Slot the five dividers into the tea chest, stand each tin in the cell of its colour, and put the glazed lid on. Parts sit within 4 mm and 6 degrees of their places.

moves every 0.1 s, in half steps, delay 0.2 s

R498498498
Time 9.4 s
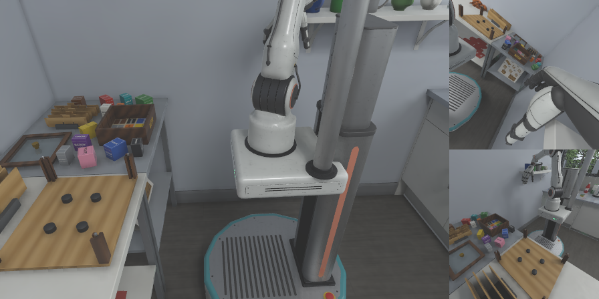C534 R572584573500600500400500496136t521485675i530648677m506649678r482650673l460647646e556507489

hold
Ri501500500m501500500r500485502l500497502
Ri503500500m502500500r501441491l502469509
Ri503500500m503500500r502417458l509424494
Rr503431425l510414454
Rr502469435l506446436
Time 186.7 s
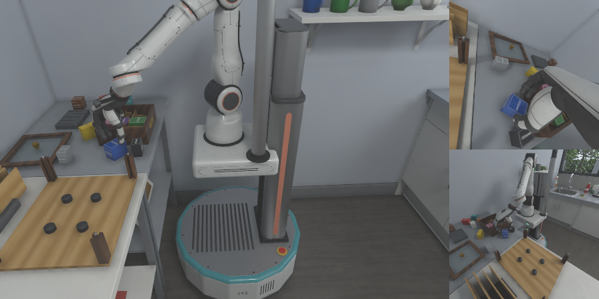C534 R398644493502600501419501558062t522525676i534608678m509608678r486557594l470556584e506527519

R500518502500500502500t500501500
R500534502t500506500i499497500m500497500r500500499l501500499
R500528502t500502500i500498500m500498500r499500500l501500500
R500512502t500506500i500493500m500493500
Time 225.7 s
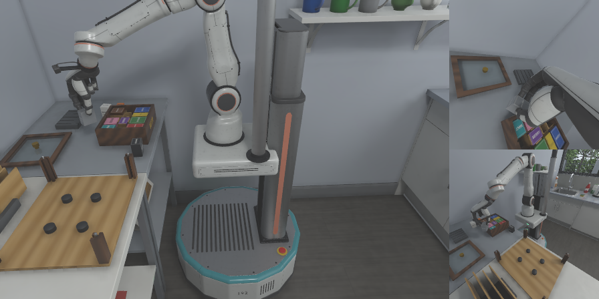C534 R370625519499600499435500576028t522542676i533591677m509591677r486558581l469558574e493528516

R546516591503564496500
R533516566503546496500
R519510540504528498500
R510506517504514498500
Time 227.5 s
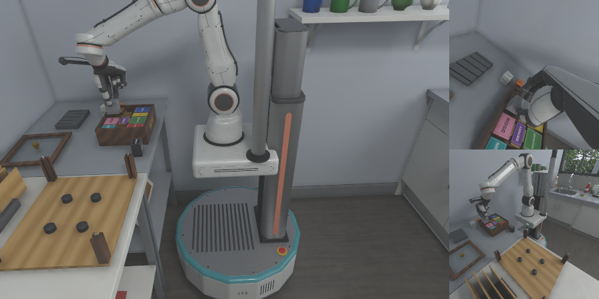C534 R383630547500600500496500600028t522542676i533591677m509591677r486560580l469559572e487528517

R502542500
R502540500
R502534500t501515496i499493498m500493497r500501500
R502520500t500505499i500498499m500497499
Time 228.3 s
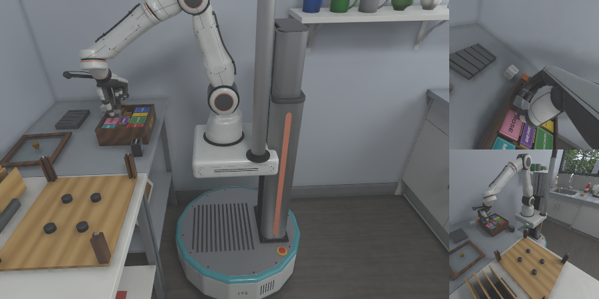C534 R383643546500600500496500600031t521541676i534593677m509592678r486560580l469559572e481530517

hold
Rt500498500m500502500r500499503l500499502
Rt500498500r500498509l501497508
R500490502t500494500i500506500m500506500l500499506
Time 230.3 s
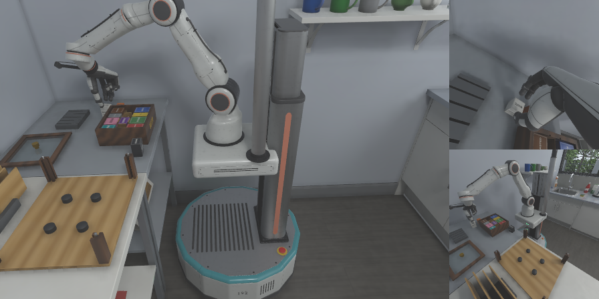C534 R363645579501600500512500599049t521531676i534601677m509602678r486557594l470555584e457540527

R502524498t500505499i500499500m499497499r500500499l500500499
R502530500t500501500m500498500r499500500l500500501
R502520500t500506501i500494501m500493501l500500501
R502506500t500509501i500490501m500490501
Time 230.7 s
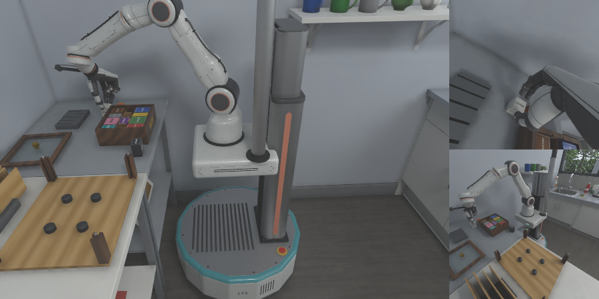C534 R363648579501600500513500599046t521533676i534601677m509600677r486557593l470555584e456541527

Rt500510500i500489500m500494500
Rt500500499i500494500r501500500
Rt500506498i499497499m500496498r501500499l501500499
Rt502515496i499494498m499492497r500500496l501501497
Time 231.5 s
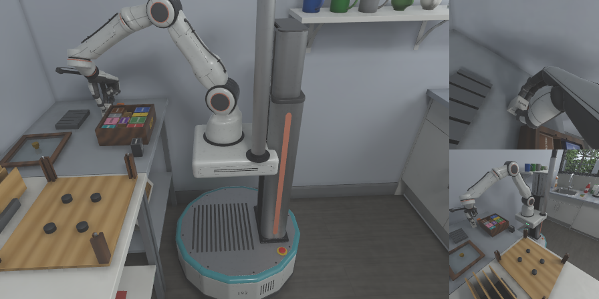C534 R363650579501600500512500599032t521539676i533592678m509592678r486557590l470556581e455541527

R505412495500504500500r500501496l500501497
R514400480500514500500r500501496l500500497
R528412454500530500500
R543444426500548498500r500501496l500501497
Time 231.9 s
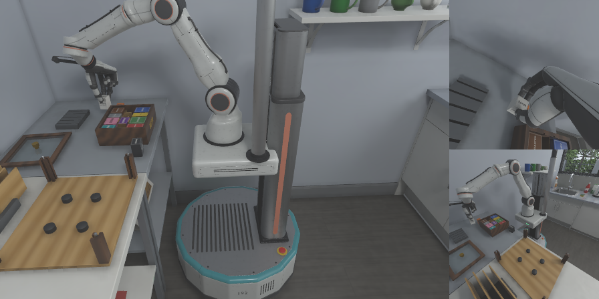C534 R363636578500600500515500599031t521539676i534592678m509592678r486558586l470558577e459539526

R556474404500564498500
R565494391500574498500
R567500389500578498500r499502498l500501498
R567504389498578496500
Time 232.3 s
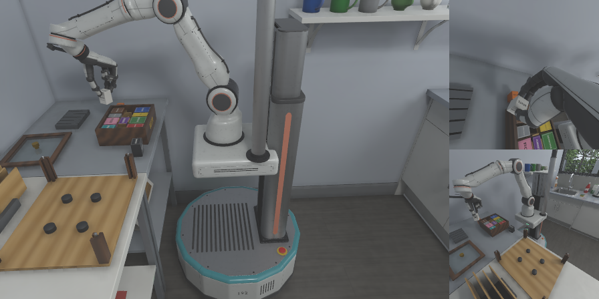C534 R373626560499600501553500585031t521539676i534592678m509592678r486559581l469559574e462537521

R566510387496578497500
R567514391496574497500
R564514399497570494500
R554512417498560496500
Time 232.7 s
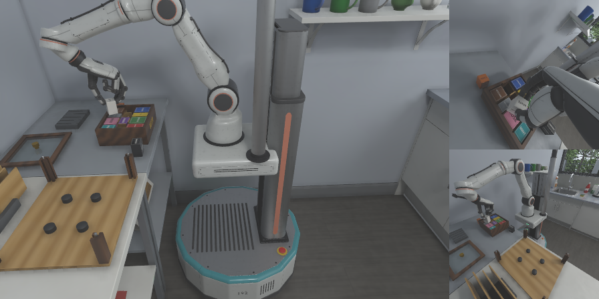C534 R385627539499600501587501548031t521539676i534592678m509592678r486560580l469559572e461538518

R537508443496540497500
R520502469496522497500
R509502489
hold
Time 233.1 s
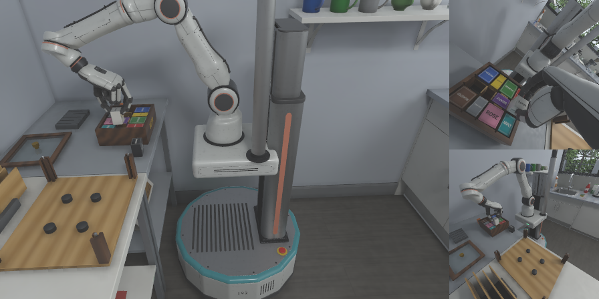C534 R397629520500600501600500507031t521539676i534592678m509592678r486560580l469559572e463536516

hold
hold
R504500499500500502500
R504504499501500504500
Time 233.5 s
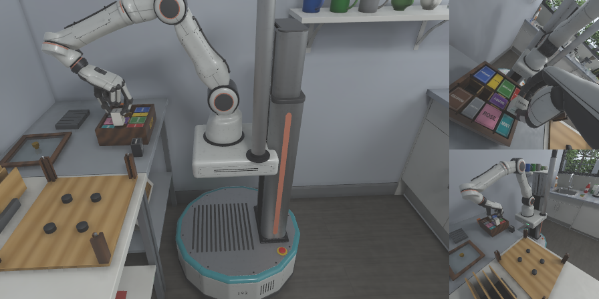C534 R397629520501600500600499504031t521539676i534592678m509592678r486560580l469559572e463537516

R504512499501500504500
R502522500
R502534500
R502540502
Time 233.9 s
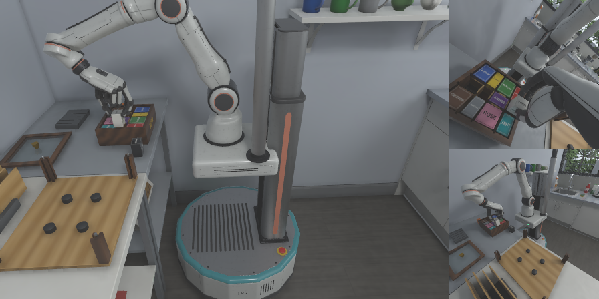C534 R397632519499600500600501504031t521539676i534592678m509592678r486560580l469559572e464536516

R502538502
R502532502t502517496i498492498m499492498r500501499
R502520502t501506499i499497499m500497499r500501500
R502508502t500499500i500501500m500501500r500499500
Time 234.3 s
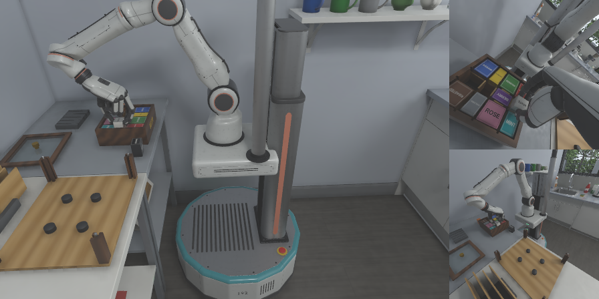C534 R397640519499600501600501504032t521539676i534592678m509592678r486560580l469559572e461537516

R502502500t500499500i501501500r500499500
Rt500499500i500502500m500502500
Rt500498500i500502500m500502500
Rt500497500i500503500m500504500
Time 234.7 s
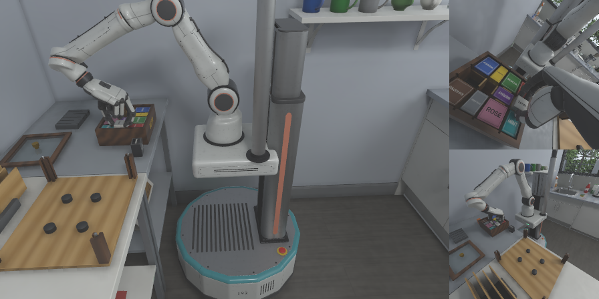C534 R397643519499600500600501504035t521537677i534594678m509594678r486560580l469559572e460538516

Ri500504500r500499502l500499502
R502498502t500499500i500503500r500496504l501498505
Ri500501500r500498508l502496506
R502496502l501498507
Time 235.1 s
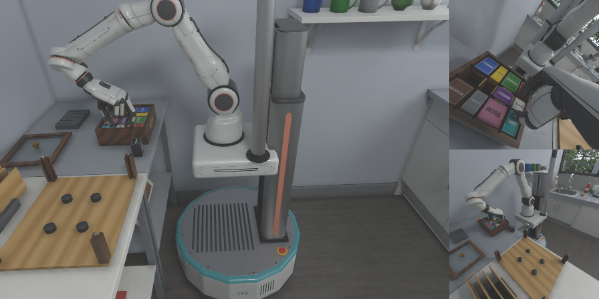C534 R397643519499600500600501504042t521535677i534598678m509598678r486559581l469559573e460538516

Rr500500504
R502498502r500500503l500500505
Rr500500503l500500503
Rr500500503l500500503
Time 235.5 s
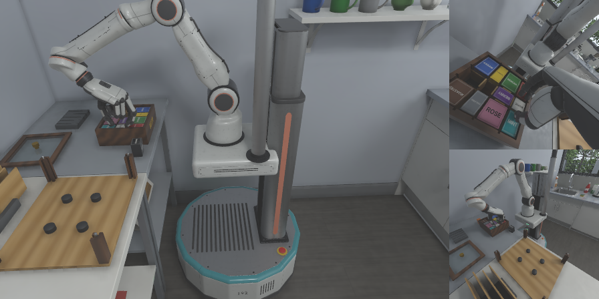C534 R397642519499600500600501504042t521535677i534598678m509598678r486557588l469556581e460538516

R502490500t500497500i500503500m500504500r500500503l501500502
R504476498r500500503
R514470486500498500500t500497500
R529478472
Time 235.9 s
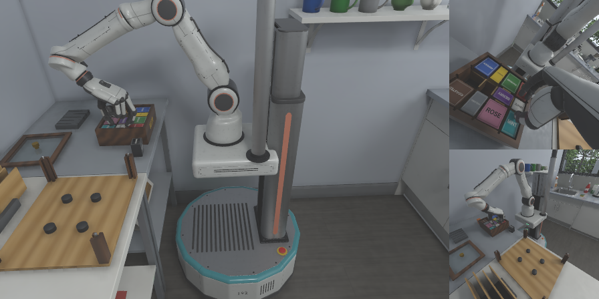C534 R397641519499600500600501504045t521533677i534600678m509600678r486557592l470556585e461538516

R546490452500496500500
R562500432
R569512425498496498500
R566526429498494498500
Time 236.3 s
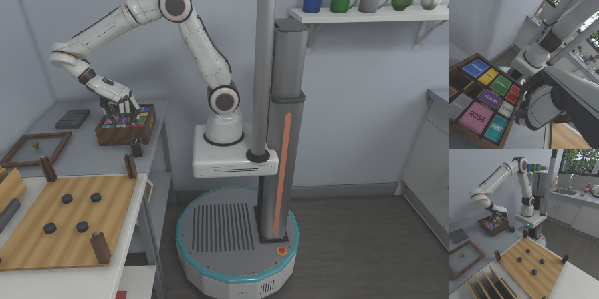C534 R403637513499600500600501506049t521531677i534601678m509602678r486557594l470556585e467535514

R552532445
R536528463498498498500
R518516482
hold
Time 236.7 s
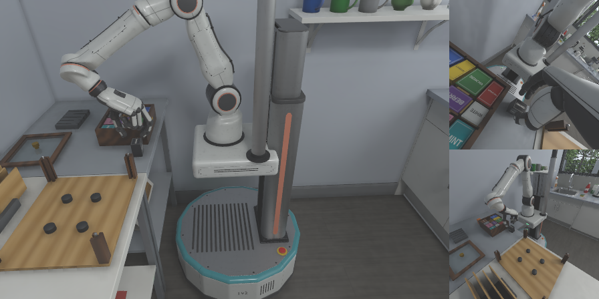C534 R417643497499600501600501510049t521531677i534601678m509602678r486557594l470556585e475532511

hold
hold
hold
hold
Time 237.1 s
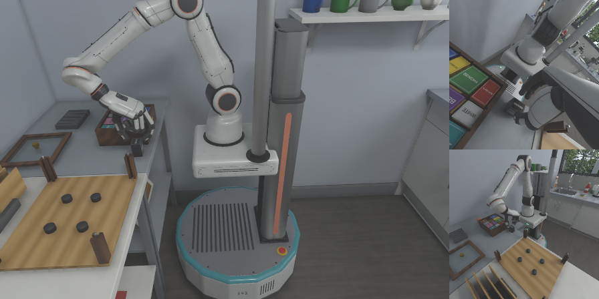C534 R418645495499600500600501510049t521531677i534601678m509602678r486557594l470556585e475532510

R500500500
hold
hold
hold
R502518502t500503500i499497500m500498500
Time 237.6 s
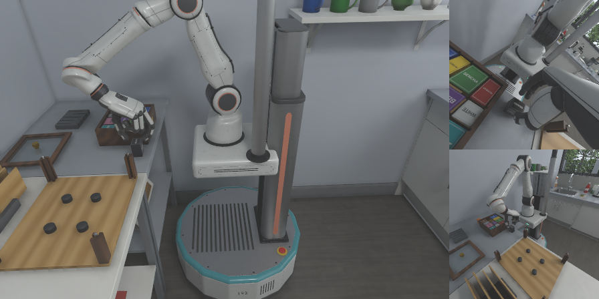C534 R418645495499600500600501510049t521531677i534601678m509602678r486557594l470556585e474532510

R500532502498500500500t501507499i499495499m500496499r500501498l500500498
R500526502t500505500i500494500m500495500r500501500l500499500
R502510500t500509500i500494500m500490500r500500501
R502502500t500508500m500494500l500500501
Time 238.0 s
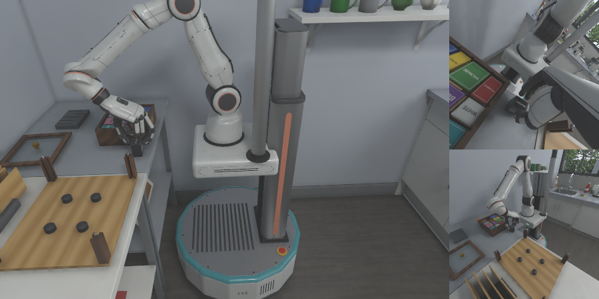C534 R418649495500600499600500510041t522536676i533598678m509599678r486557593l470556584e473533510

Rt500499500i500494500m500494500
Rt500504499i500496499m499497499r500500499l500501499
R502498502t501513496i499493498m499493497r500500496l501501496
R502482502t502524493i499491497m499491496
